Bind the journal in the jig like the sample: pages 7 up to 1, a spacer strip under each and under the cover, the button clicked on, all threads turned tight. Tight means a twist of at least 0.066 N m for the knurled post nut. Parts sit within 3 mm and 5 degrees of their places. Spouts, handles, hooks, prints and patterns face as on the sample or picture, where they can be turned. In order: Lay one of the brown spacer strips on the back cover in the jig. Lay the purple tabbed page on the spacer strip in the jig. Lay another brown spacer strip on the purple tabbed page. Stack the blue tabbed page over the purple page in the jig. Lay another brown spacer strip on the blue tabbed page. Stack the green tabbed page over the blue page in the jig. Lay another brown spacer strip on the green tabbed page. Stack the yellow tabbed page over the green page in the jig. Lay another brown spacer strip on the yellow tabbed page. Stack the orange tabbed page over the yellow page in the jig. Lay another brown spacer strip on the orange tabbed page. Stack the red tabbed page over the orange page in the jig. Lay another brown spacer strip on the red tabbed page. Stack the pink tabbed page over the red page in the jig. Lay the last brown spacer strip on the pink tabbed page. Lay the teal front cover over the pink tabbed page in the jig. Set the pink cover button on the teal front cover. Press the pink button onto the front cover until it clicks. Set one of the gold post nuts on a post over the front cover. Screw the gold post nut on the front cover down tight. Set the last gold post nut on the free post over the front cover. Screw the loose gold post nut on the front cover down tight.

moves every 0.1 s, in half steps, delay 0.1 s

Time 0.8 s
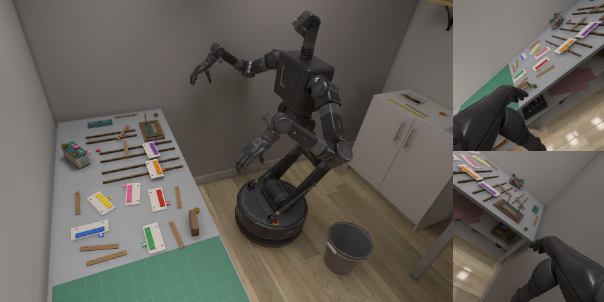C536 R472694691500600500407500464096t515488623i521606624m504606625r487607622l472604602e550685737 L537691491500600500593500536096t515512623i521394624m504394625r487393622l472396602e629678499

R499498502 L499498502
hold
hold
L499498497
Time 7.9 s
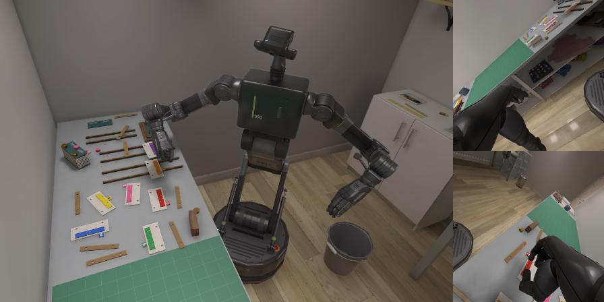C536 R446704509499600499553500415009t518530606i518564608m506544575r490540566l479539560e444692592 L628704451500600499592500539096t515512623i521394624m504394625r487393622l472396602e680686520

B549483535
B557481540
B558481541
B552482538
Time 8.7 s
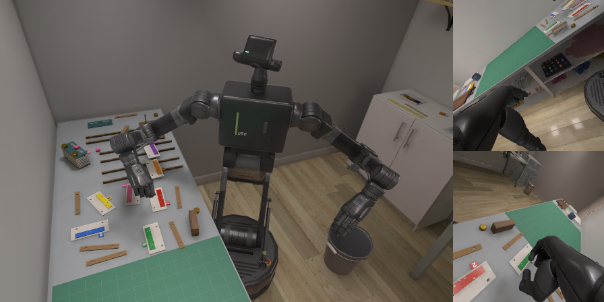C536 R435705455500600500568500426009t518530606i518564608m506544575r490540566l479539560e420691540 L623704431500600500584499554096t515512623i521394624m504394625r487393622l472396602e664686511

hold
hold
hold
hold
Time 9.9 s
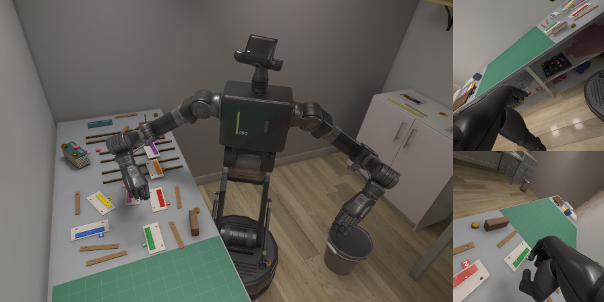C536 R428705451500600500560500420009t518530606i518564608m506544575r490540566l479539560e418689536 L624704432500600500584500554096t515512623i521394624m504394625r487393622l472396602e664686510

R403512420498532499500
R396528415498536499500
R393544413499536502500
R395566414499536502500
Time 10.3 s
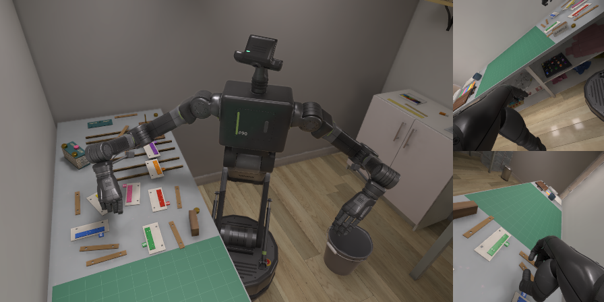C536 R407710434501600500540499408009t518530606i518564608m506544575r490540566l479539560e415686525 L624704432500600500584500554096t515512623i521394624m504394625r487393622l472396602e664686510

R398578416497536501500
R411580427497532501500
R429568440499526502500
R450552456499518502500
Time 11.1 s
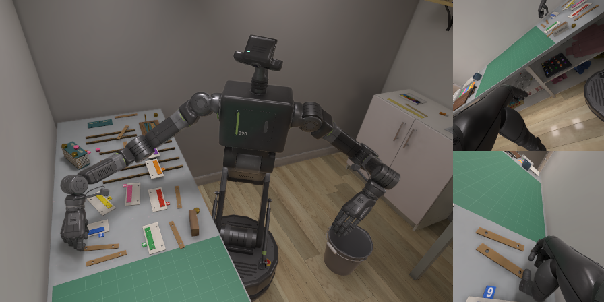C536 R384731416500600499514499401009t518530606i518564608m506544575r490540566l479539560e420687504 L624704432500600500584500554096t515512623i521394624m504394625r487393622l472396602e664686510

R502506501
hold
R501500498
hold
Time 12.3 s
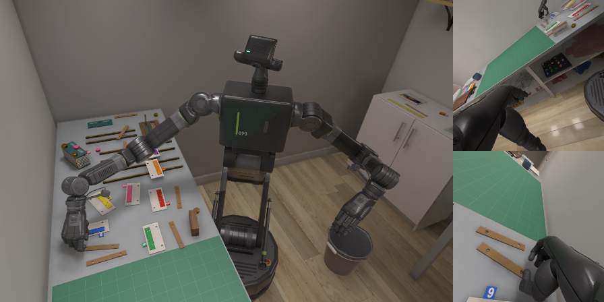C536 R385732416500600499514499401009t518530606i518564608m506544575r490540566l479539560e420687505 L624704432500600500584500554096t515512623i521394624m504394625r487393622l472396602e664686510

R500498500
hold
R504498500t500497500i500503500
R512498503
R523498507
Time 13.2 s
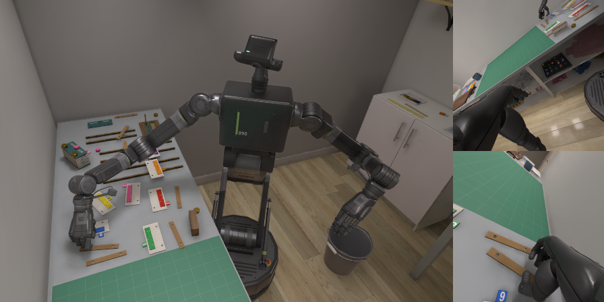C536 R393732418501600498514498401014t518527606i518567608m506544575r490540566l479539560e421692512 L624704432500600500584500554096t515512623i521394624m504394625r487393622l472396602e664686510

R537520506
R522528504
R511536501
R502538501
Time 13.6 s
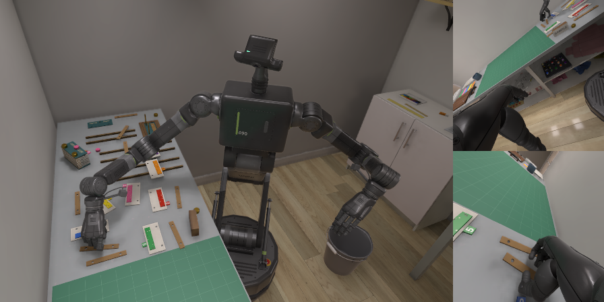C536 R400736420501600498515498401014t518527606i518567608m506544575r490540566l479539560e423695515 L624704432500600500584500554096t515512623i521394624m504394625r487393622l472396602e664686510

R500534500
R500524500
R501516498
R500514500i499500500
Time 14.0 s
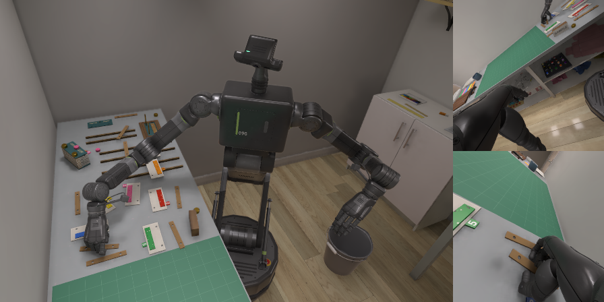C536 R400742420501600498514498401014t518527606i518567607m506544575r490540566l479539560e424696514 L624704432500600500584500554096t515512623i521394624m504394625r487393622l472396602e664686510

Rt499500501
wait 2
Rt500504501i500496501
hold
Ri500496501
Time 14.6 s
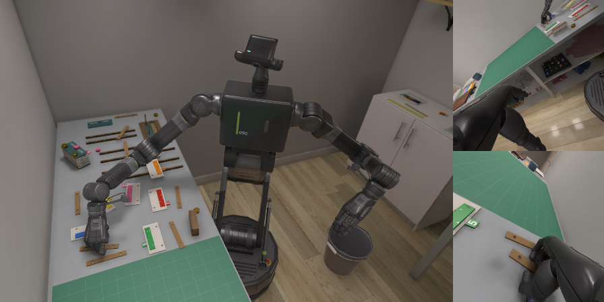C536 R400742420501600498514498401011t517528606i517565607m506544574r490540566l479539560e424696514 L624704432500600500584500554096t515512623i521394624m504394625r487393622l472396602e664686510

Rt500503501i500496501
Ri500496501
Rt500502501i500495501
Rt500499500i500499500
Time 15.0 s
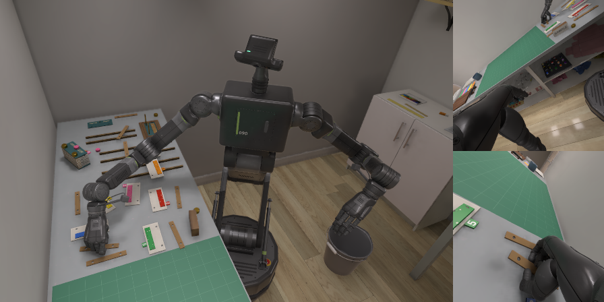C536 R400742420501600497514497401007t517531606i518561608m506544574r490540566l479539560e424696514 L624704432500600500584500554096t515512623i521394624m504394625r487393622l472396602e664686510

Rt500500499i500499499m500500498r500500498l500500498
R501510503m500500497r500500497
R501504503t500502500i500498500m500500497r500500497l501500497
R501494503m500500497r500500497
R499480502m500500497r500501498l500501498
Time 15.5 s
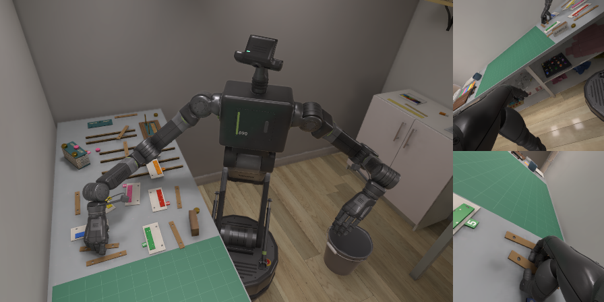C536 R400742420501600498514498401007t517531605i518562607m506544571r490540563l479539557e424696515 L624704432500600500584500554096t515512623i521394624m504394625r487393622l472396602e664686510

R500468500
R499460497
R501466498
R500474500
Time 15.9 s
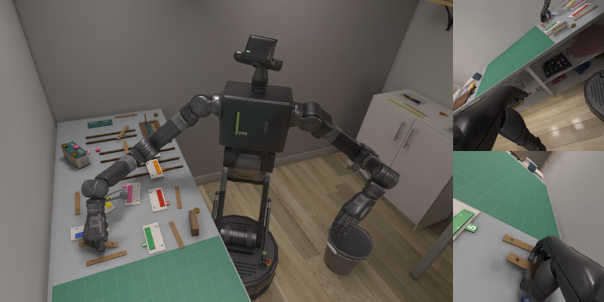C536 R400736420501600498515498401006t517531606i518562608m506544569r490541562l478540556e422694515 L624704432500600500584500554096t515512623i521394624m504394625r487393622l472396602e664686510

R500486500
hold
hold
hold
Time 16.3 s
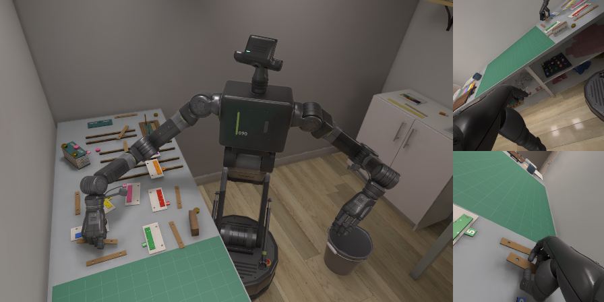C536 R400733420501600498515498401006t517531606i518562608m506544569r490541562l478540556e422694515 L624704432500600500584500554096t515512623i521394624m504394625r487393622l472396602e664686510

hold
R496490503501504498500
R492478507503508495500
R482458516502518490500
R474438523503524484500
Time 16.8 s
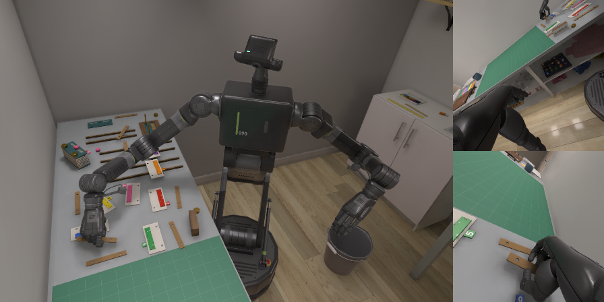C536 R398729421504600499508499400006t517531606i518562608m506544569r490541562l478540556e421692516 L624704432500600500584500554096t515512623i521394624m504394625r487393622l472396602e664686510

R469416527503530479500
R468404529503530479500e480472510
R475408524501524483500
R482424514501518489500
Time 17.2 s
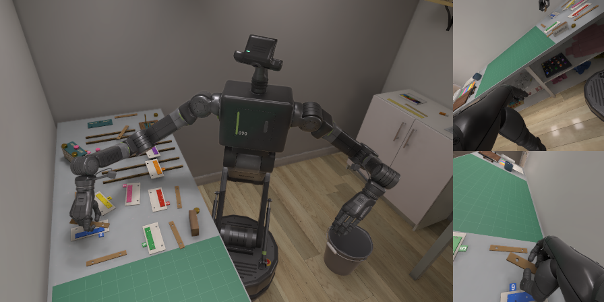C536 R393712427518598498488500401006t517531606i518562608m506544569r490541562l478540556e417687519 L624704432500600500584500554096t515512623i521394624m504394625r487393622l472396602e664686510

R493448506
R496464503
R500484500
hold
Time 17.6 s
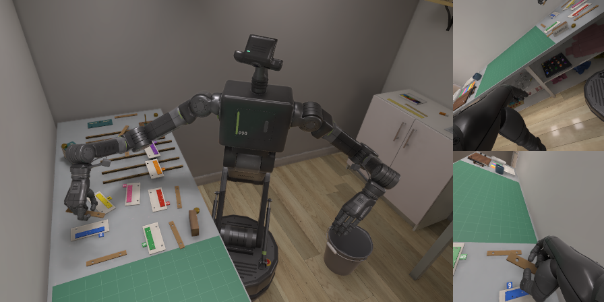C536 R392704428519598497484500401006t517531606i518562608m506544569r490541562l478540556e415684519 L624704432500600500584500554096t515512623i521394624m504394625r487393622l472396602e664686510

R501500498
hold
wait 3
B499500495
B498501487
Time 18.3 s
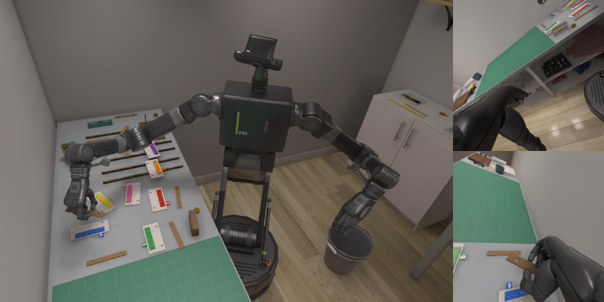C536 R391704429519598498484501401006t517531606i518562608m506544569r490541562l478540556e415684519 L623704432500600500584500554096t515512623i521394624m504394625r487393622l472396602e664686510

B497502476
B496503467
B495503457
B494504449
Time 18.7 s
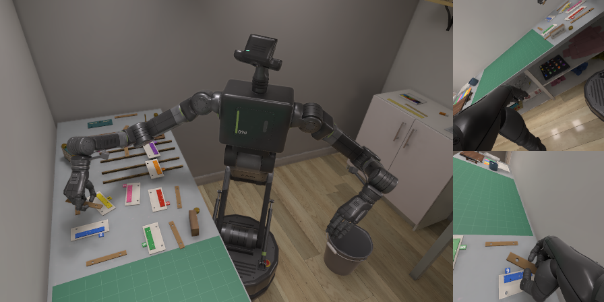C536 R384704444519598496476501403006t517531606i518562608m506544569r490541562l478540556e416684532 L616704426500600500589500546096t515512623i521394624m504394625r487393622l472396602e663686500

B493505441
B492505434
B491506428
B491506424
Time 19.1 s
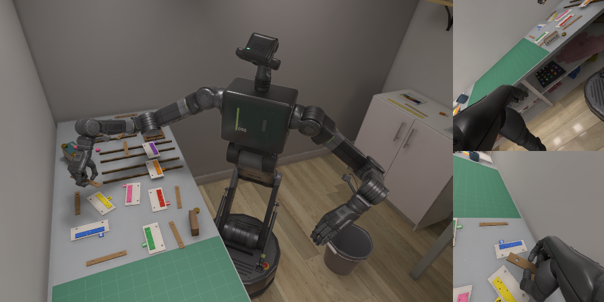C536 R374704477518598492458501409006t517531606i518562608m506544569r490541562l478540556e422684558 L599704417500600500596500529096t515512623i521394624m504394625r487393622l472396602e659686481

B491507420
B490507417
B490507417
B490507416
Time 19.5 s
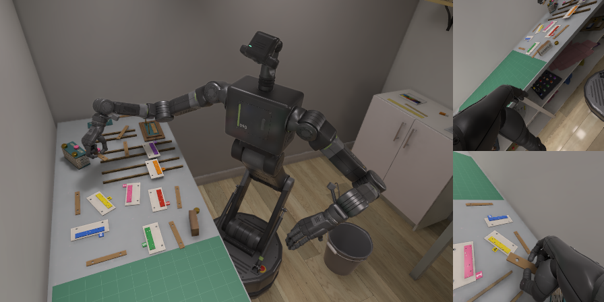C536 R371704521516598488438501422006t517531606i518562608m506544569r490541562l478540556e436684588 L575704409500600500600500505096t515512623i521394624m504394625r487393622l472396602e649686457

B490507417
B490506420
B491506422
B491506425
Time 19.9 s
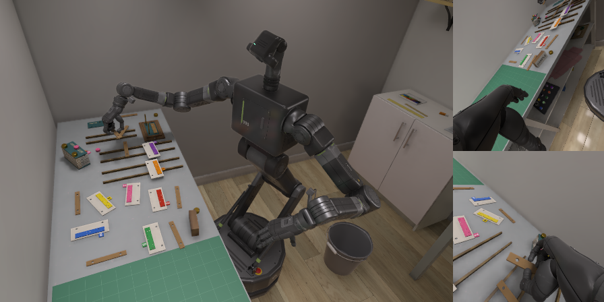C536 R379704565512598485421501439006t517531606i518562608m506544569r490541562l478540556e458684615 L550704408500600500598500482096t515512623i521394624m504394625r487393622l472396602e633686437

B492506433
B493505439
B494504446
B494503454
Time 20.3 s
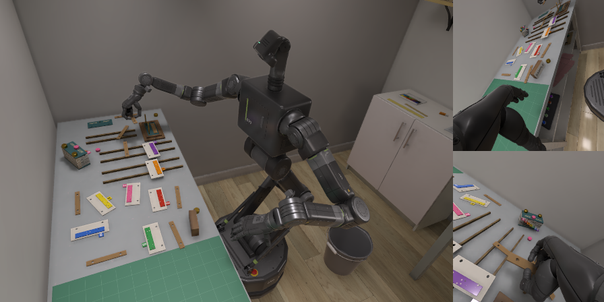C536 R391704596509598483411500454006t517531606i518562608m506544569r490541562l478540556e478684631 L531704411500600500593500464096t515512623i521394624m504394625r487393622l472396602e618686424

B495503464
B497502473
B498501482
hold
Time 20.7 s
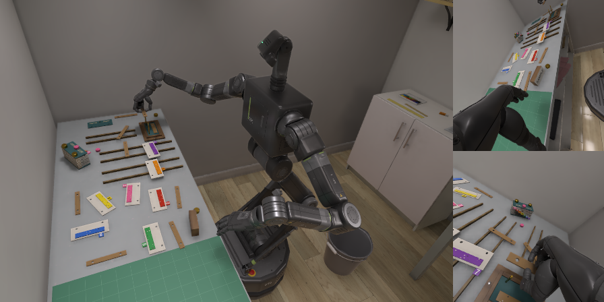C536 R399704610508598482407500462006t517531606i518562608m506544569r490541562l478540556e488684637 L522704414500600500590500456096t515512623i521394624m504394625r487393622l472396602e610686419

hold
hold
R502508505500502500500 B500500499
R506516512
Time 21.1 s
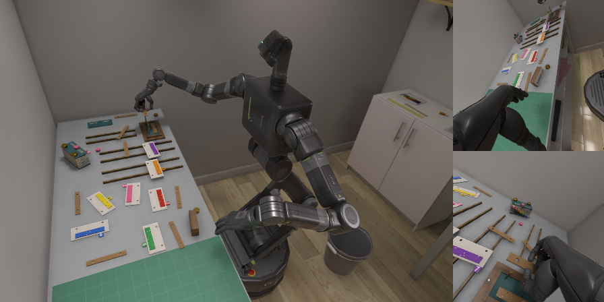C536 R399704611508598482407501463006t517531606i518562608m506544569r490541562l478540556e489684638 L522704414500600500590500456096t515512623i521394624m504394625r487393622l472396602e610686419

R506532510500502500500
R502542505
R500542500
R498534499
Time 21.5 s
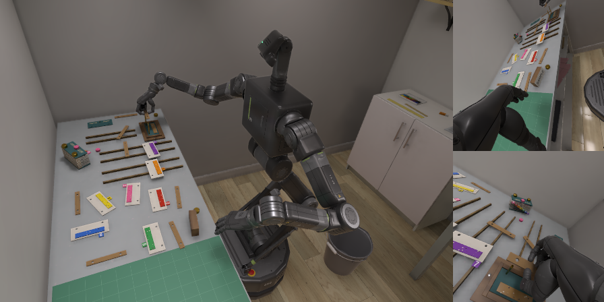C536 R400712613508598482407500464006t517531606i518562608m506544569r490541562l478540556e492687637 L522704414500600500590500456096t515512623i521394624m504394625r487393622l472396602e610686419

R499522497
R500516500
R500508500
R500506500
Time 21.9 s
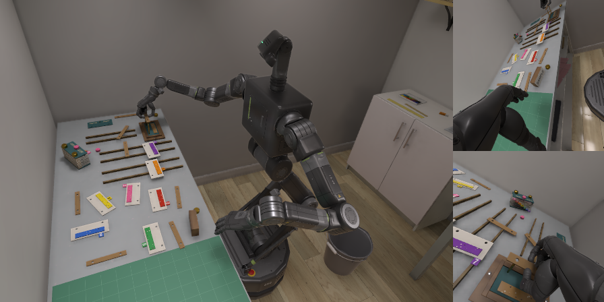C536 R400716613508598482407500464006t517531606i518562608m506544569r490541562l478540556e493688637 L522704414500600500590500456096t515512623i521394624m504394625r487393622l472396602e610686419

hold
hold
Ri501497498m500500499r500500499l501500499
hold
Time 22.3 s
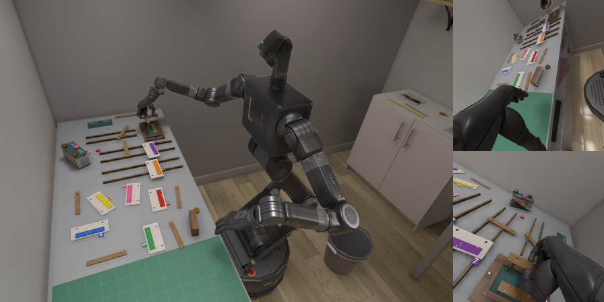C536 R400716613508598482407500464006t517531606i518562608m506544569r490541562l479540555e493689637 L522704414500600500590500456096t515512623i521394624m504394625r487393622l472396602e610686419

hold
R498500499498500499500
R498504499496500498500
R500506500496500498500
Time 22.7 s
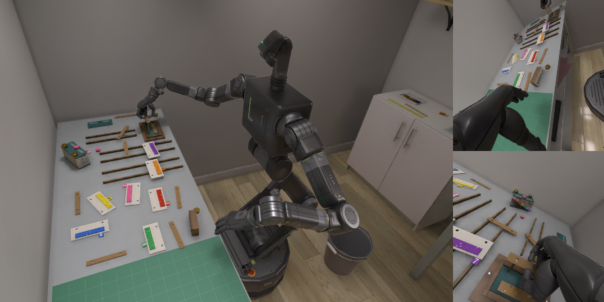C536 R400716613508598481407500464006t517531606i518561607m506544568r490541561l479540555e492689636 L522704414500600500590500456096t515512623i521394624m504394625r487393622l472396602e610686419

R500506500496502498500
hold
hold
hold
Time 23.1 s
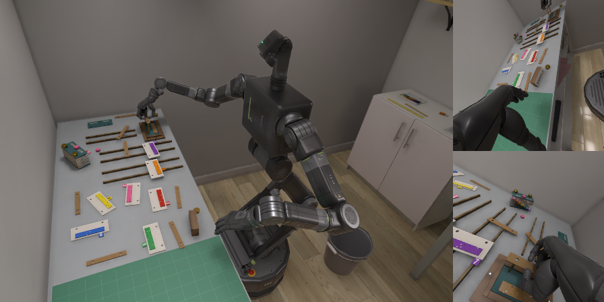C536 R400717613509597479407501464006t517531606i518561607m506544568r490541561l479540555e493689636 L522704414500600500590500456096t515512623i521394624m504394625r487393622l472396602e610686419

hold
R500500500
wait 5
R502500501
hold
R502502501
R501506498
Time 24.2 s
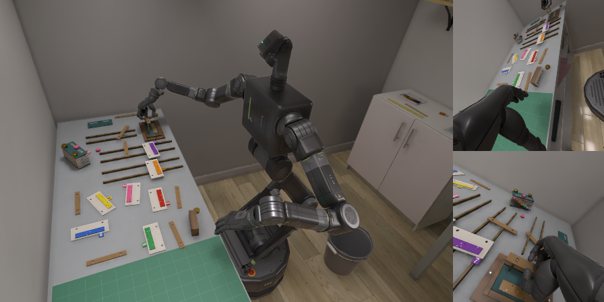C536 R401718613509597479407501465006t517531606i518561607m506544568r490541561l479540555e493689636 L522704414500600500590500456096t515512623i521394624m504394625r487393622l472396602e610686419

R497508496
R495506496
R496504498
R500504500
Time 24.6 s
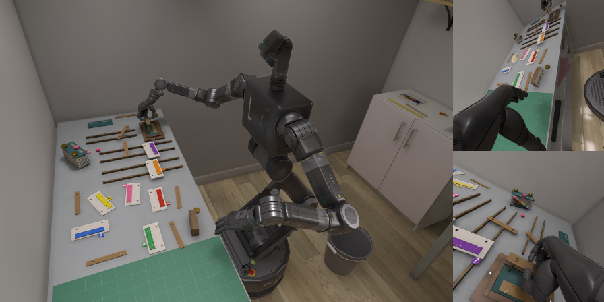C536 R400719613509597479407501464006t517531606i518561607m506544568r490541561l479540555e493690636 L522704414500600500590500456096t515512623i521394624m504394625r487393622l472396602e610686419

R504502502
R504502500
hold
R498502499
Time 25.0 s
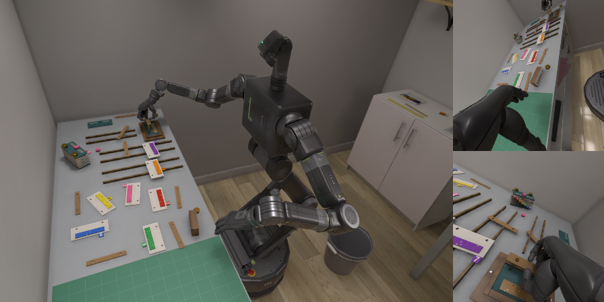C536 R401720613509597479407501465006t517531606i518562607m506544568r490541561l479540555e494690636 L522704414500600500590500456096t515512623i521394624m504394625r487393622l472396602e610686419

R498504499
R498504499
hold
hold
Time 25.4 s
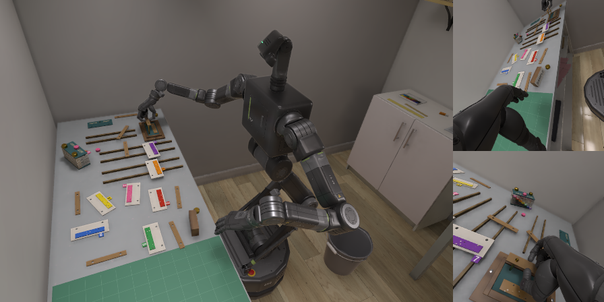C536 R401721613509597479407501464006t517531606i518561607m506544568r490541561l479540555e493690636 L522704414500600500590500456096t515512623i521394624m504394625r487393622l472396602e610686419

hold
R498500499504502502500
R498504499
R499510497504502502500
R501518498504500502500
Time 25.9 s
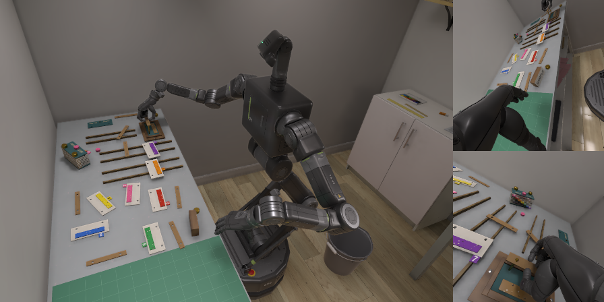C536 R400721613508598481406500465006t517531606i518561607m506544568r490541561l479540555e494691636 L522704414500600500590500456096t515512623i521394624m504394625r487393622l472396602e610686419

R501526498504500502500
R500532500
R498534499504500502500
R499534497i500498500
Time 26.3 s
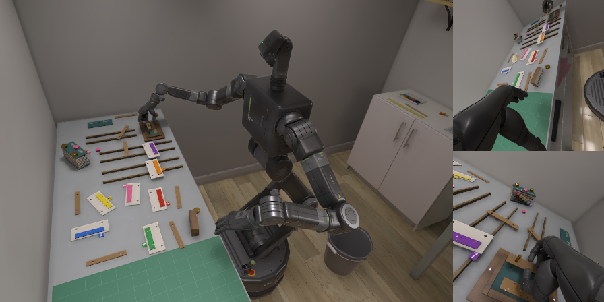C536 R400726613506598482406500465006t517531606i519561607m506544568r490541561l479540555e495693635 L522704414500600500590500456096t515512623i521394624m504394625r487393622l472396602e610686419

R501542498503500499500
R501544498503500499500
R501548498
R504546497
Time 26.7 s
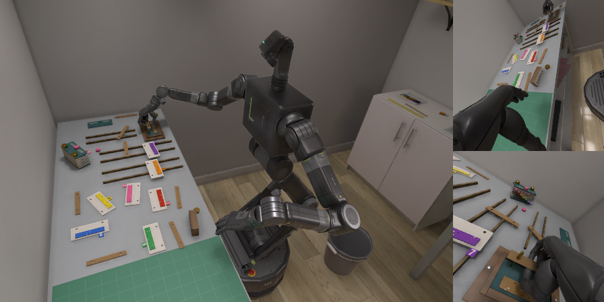C536 R400729613503599486406498465006t517531606i518560607m506544568r490541560l479540554e496694634 L522704413500600500590500456096t515512623i521394624m504394625r487393622l472396602e610686419

R504542500497502492500i500501500
Rt501499499i500502500
Ri500503500m500500503
Rt500497500i499503500
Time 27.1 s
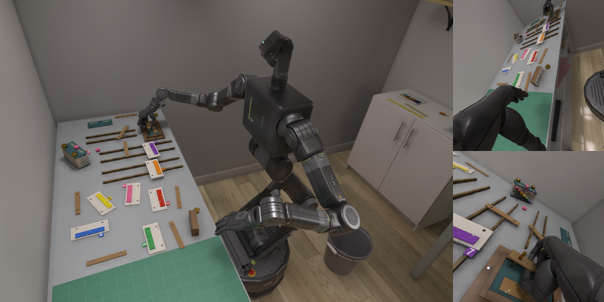C536 R399731613503599487406498466006t518532605i518561607m506544564r490541559l479540554e496694634 L522704413500600500590500456096t515512623i521394624m504394625r487393622l472396602e610686419

Rt499497500i499503500
Ri500503500m500500503
Rt500499500i500502500
Rm500500504
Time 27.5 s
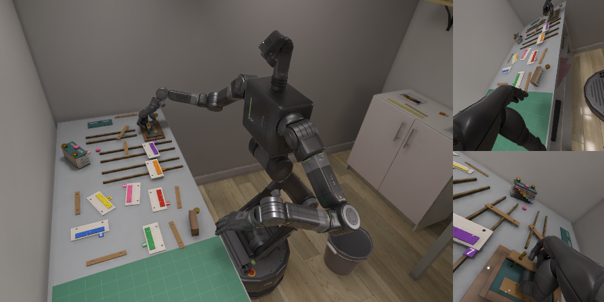C536 R399731613503599487406498466011t517528605i518565607m506544564r490541559l479540554e496694634 L522704413500600500590500456096t515512623i521394624m504394625r487393622l472396602e610686419

Rm500499505r500500503
hold
Rm499500505
Rm499500506r500500503
